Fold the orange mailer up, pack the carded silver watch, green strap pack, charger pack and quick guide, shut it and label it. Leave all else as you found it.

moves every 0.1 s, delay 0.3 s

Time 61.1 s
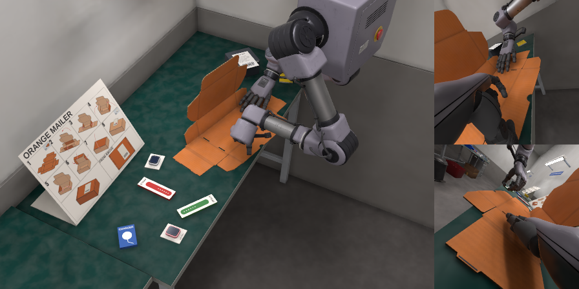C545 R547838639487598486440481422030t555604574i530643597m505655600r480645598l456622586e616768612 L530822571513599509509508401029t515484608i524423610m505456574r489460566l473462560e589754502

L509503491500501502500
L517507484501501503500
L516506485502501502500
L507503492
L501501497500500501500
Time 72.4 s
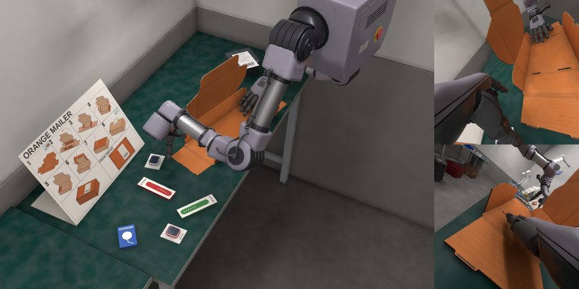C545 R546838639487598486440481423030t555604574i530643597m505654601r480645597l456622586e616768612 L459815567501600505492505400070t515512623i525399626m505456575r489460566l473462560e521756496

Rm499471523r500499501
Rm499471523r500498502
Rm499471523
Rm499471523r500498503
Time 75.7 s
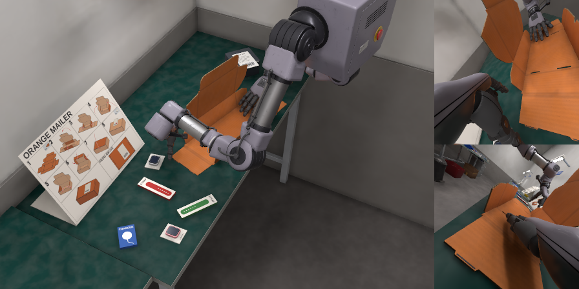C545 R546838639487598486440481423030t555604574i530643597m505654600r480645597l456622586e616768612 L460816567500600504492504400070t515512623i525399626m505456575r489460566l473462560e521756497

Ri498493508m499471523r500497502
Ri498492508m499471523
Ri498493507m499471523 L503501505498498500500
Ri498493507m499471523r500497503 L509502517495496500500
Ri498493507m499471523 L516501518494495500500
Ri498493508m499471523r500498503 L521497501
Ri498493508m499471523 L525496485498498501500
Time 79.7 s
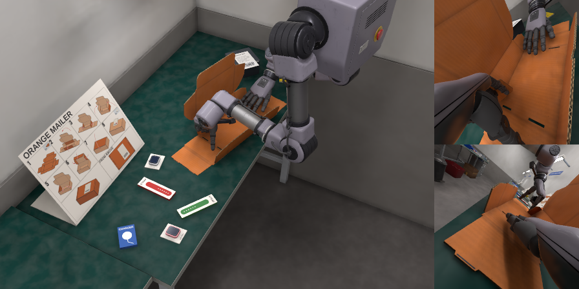C545 R546838639487598486440481423030t555604574i530643597m505655600r480645597l456622586e616768612 L494820581501600497515497401067t515512623i525405627m505456575r489460566l473462560e562766515

Ri498492509m499471523 L475501467499511500500i501493499
Ri498492508m499471523 L474495467499514500500i501494499
Ri498492508m499471523r500499501 L479490462499516500500i500497499
Ri498492508m499472523r500499501 L486486454499516500500
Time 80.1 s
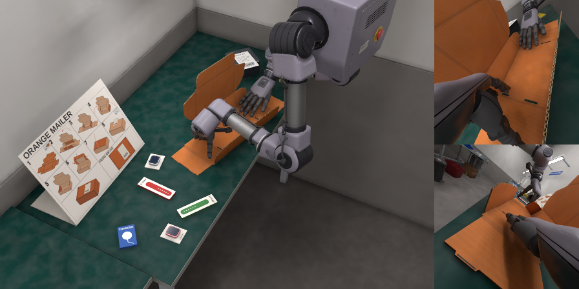C545 R546838639487598486439481423030t555604574i530643597m505655600r480645597l456622586e616768612 L488822567500600496504496400070t515512623i526398625m505456575r489460566l473462560e550762497

Ri498492508m499472523 L495486448499516500500
Ri498492508m499472523r500498502 L504489446500514500500
Ri498492508m499472523 L517494453500511500500
Ri498492508m499471523 L533501467500507500500
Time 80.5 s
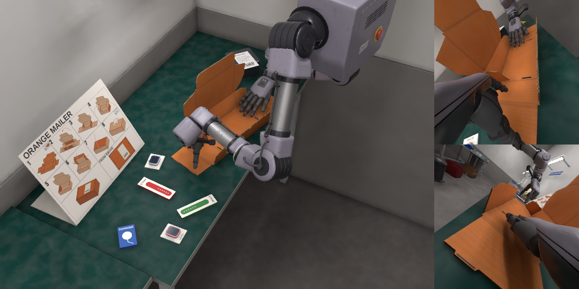C545 R546838639487598486440481423030t555604574i530643597m505655600r480645597l456622586e616768612 L482817552499600495484495401070t515512623i525399626m505456575r489460566l473462560e532746475

Ri498492508m499471523 L539506485499504499500
Ri498492508m499471523r500497503 L532507504499502500500
Ri498492509m499471523 L514503517499501500500
Ri498492509m499471523 L492497523
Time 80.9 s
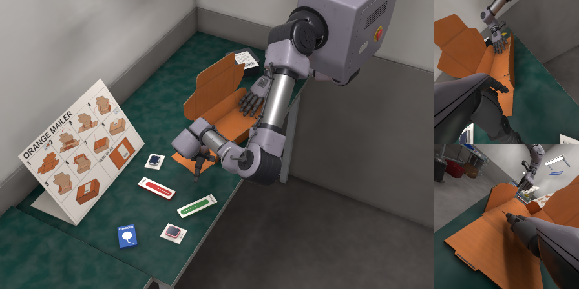C545 R546838639487598486440481423030t555604574i530643597m505655600r480645597l456622586e616768612 L491816535498600495470495405070t515512623i525399626m505456575r489460566l473462560e530729460

Ri498492508m499472523 L479493527499500500500
Ri498492508m499472523 L479493531
Ri498492508m499472523 L488496535i501495498
Ri498492508m499472523 L499499536i501493498
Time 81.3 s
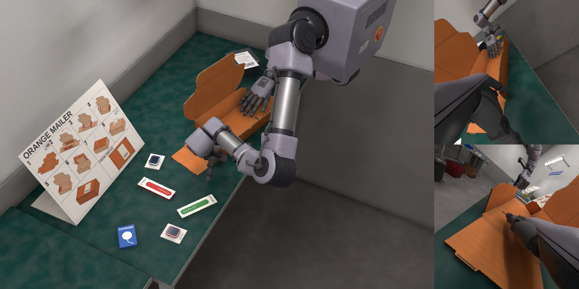C545 R546838639487598486439481423030t555604574i530643597m505654600r480645597l456622586e616768612 L495816543498600494469494405070t515512623i525399626m505456575r489460566l473462560e536741469

Ri498492508m499472523 L510503534i501492497
Ri498492508m499472523 L519507530i501492497
Ri498492508m499472523 L525510524i501493497
Ri498492508m499472523 L532513515
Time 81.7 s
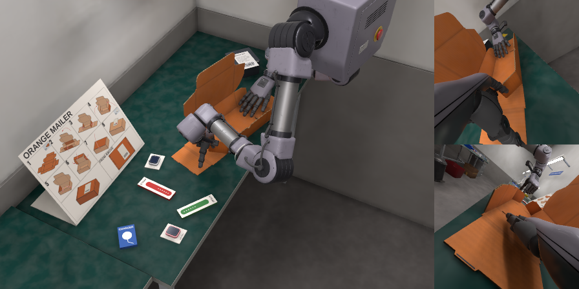C545 R546838639487598486440481423030t555604574i530643597m505655600r480645597l456622586e616768612 L492815558498600494469493405070t515512623i526398626m505456575r489460566l473462560e543757487

Ri498492508m499472523r500498503 L528511506
Ri498493508m499472523 L515506501i501494498
Ri498493508m499471523 L503501499
Ri498492508m499471523r500498502
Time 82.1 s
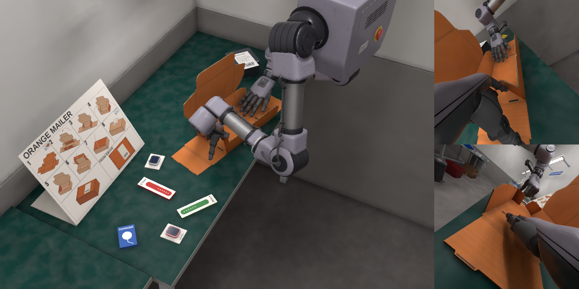C545 R546838639487598486440481423030t555604574i530643597m505655600r480645597l456622586e616768612 L504820567498600494469493405072t515512623i526395625m505456575r489460566l473462560e559762501

Ri498492508m499471523
Ri498492508m499471523 Li500499500
Ri498492508m499472523 Li500501500
Ri498492508m499472523
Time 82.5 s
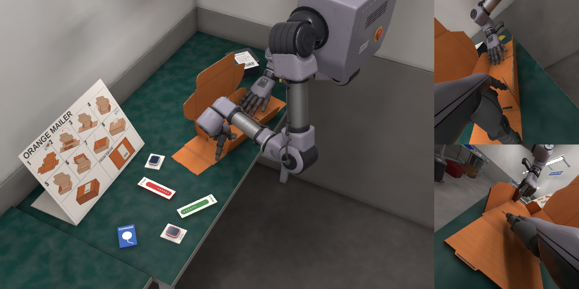C545 R546838639487598486440481423030t555604574i530643597m505654600r480645597l456622586e616768612 L505820567498600494469493405074t515512623i526391623m505456575r489460566l473462560e560763501

Ri498493508m499472523 Li500502501
Ri498492508m499472523
Ri498492508m499471523 Li500503501
Ri498492508m499471523r500497503
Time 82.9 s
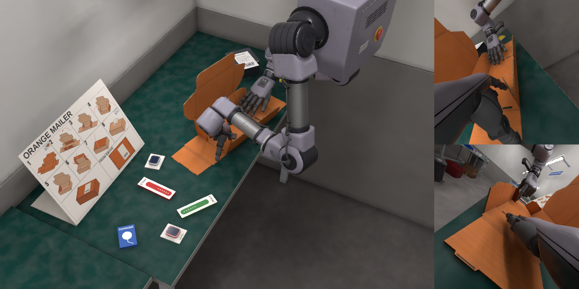C545 R546838639487598486440481423030t555604574i530643597m505655600r480645597l456622586e616768612 L505820567498600494469493405073t515512623i526392623m505456575r489460566l473462560e560763501

Ri498492508m499471523 Li500502501
Ri498492508m499472523
Ri498492508m499472523
Ri498493508m499472523
